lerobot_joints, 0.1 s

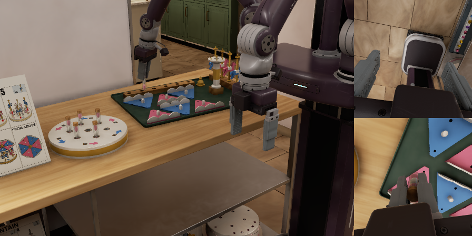R joints 63 33 29 87 -1 19 0, 271 -601 968, 9 -19 -98, -89 -46 1, 17. L joints -3 19 26 98 0 37 3, 440 167 1043, 0 0 -100, 0 -100 0, 94. Torso joints 799. Base. Camera 1074 770 1466, -53 -75 -40, -81 58 -2
{"right_j1.pos": 62.9, "right_j2.pos": 33.1, "right_j3.pos": 28.6, "right_j4.pos": 86.7, "right_j5.pos": -1.0, "right_j6.pos": 19.4, "right_j7.pos": 0.3, "right_grip.pos": 18, "left_j1.pos": -3.1, "left_j2.pos": 18.7, "left_j3.pos": 25.9, "left_j4.pos": 97.9, "left_j5.pos": -0.2, "left_j6.pos": 37.5, "left_j7.pos": 3.2, "left_grip.pos": 100, "t1.pos": 798.6, "forward.pos": 0.0, "left.pos": 0.0, "turn_left.pos": 0.0}

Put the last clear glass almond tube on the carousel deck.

{"right_j1.pos": 54.8, "right_j2.pos": 35.3, "right_j3.pos": 28.3, "right_j4.pos": 84.6, "right_j5.pos": 0.1, "right_j6.pos": 19.5, "right_j7.pos": 0.0, "right_grip.pos": 10, "left_j1.pos": -3.1, "left_j2.pos": 18.7, "left_j3.pos": 25.9, "left_j4.pos": 97.9, "left_j5.pos": -0.1, "left_j6.pos": 37.5, "left_j7.pos": 3.2, "left_grip.pos": 100, "t1.pos": 798.6, "forward.pos": 0.0, "left.pos": 0.0, "turn_left.pos": 0.0}
